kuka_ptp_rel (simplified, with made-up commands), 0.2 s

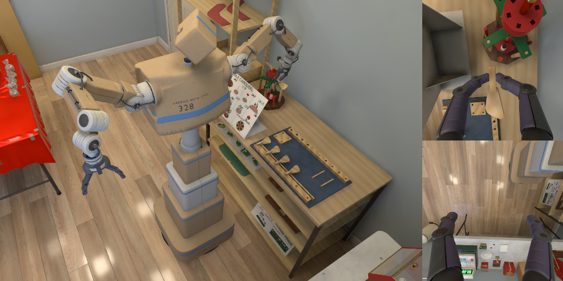R joints -7 132 1 103 -71 38 23, 287 -520 466, 0 0 -100, 0 100 0, 126, tips 0 -74 146, 0 74 147. L joints 34 122 -100 86 -45 22 -30, -96 708 280, -27 2 -96, 5 100 0, 5, tips 0 11 145, 0 -11 146. Torso joints 686. Base. Camera 1076 -545 1417, -59 37 -72, 52 85 2

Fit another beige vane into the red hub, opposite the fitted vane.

L: PTP_REL {A1 0.88, A2 -0.09, A3 -8.71, A4 -6.80, A5 8.04, A6 3.30, A7 -11.60}
L: GRIP(0.0)
